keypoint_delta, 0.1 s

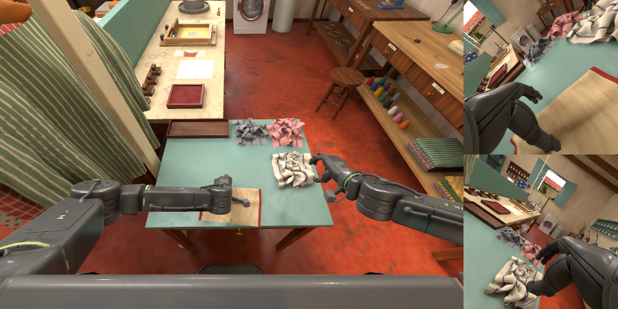R 262 497 290, -18 94 30, 0 -31 95, 40, tips 13 13 105, 20 65 106, 5 66 105, -8 34 55, -18 33 50. L -17 662 293, 0 100 2, -4 2 -100, 74, tips 13 4 104, 20 -82 105, 6 -82 105, -8 -34 55, -18 -33 50. Base. Head 0 54. Camera 1498, 0 81 58, 100 0 0

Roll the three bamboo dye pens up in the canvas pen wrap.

R500500500500501496500499504t500500500i500500500m500500500r500500500l500500499 L500509500501500504501500495t500500500i500500500m499500500r500500500l500500500 B500500500 E501500
